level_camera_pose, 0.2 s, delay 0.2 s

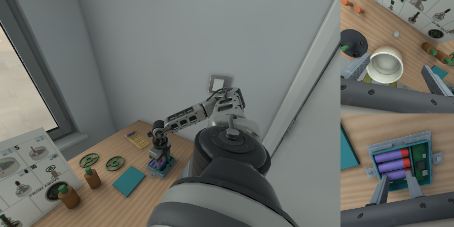R -45 493 390, 0 100 0, 54 0 84, 36. L -421 271 80, 0 100 0, 26 0 97, 110. Base. Camera 1332, 0 47 88, 100 0 0
R489623347500600500554500584036 L395568270500600500526500597110 B500500500

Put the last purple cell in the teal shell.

R481618356494600506556499583036
